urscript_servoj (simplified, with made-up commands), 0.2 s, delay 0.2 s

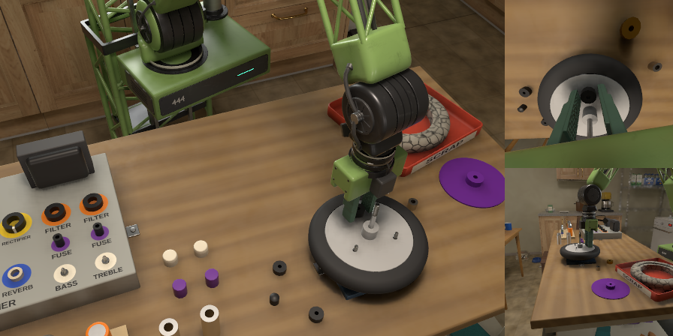R joints 3 31 113 0 36 1, 764 -34 66, 0 0 -100, 7 100 0, 30. Torso joints 567. Base. Camera 1106 -507 769, -55 40 -73, 58 81 0
servoj([0.0476, 0.5458, 1.9705, -0.0050, 0.6260, 0.0249])
rq_move(181)
set_torso([0.567])
set_base([0.000, 0.000, 0.0000])

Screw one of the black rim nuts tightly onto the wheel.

servoj([0.0480, 0.5452, 1.9717, -0.0033, 0.6231, -0.6285])
set_base([0.000, 0.000, -0.0003])
